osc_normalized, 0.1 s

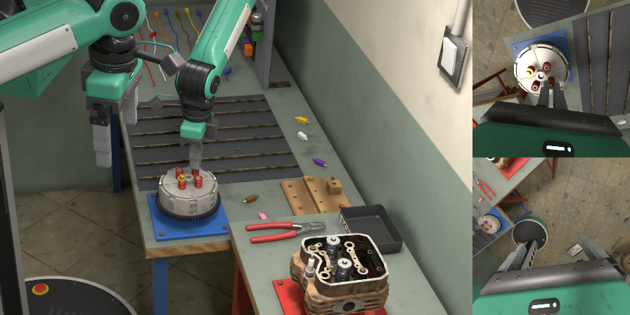R 394 -424 502, 0 0 -100, 0 -100 0, 110. L 401 65 133, 0 0 -100, 1 100 0, 9. Base. Camera 728 -1355 1138, -14 82 -56, 98 20 5

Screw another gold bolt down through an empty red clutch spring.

[0.000, 0.000, 0.000, 0.000, 0.000, 0.000, -1.00, -0.002, 0.001, -0.001, 0.001, 0.002, -0.325, 1.00, 0.000, 0.000, 0.000]
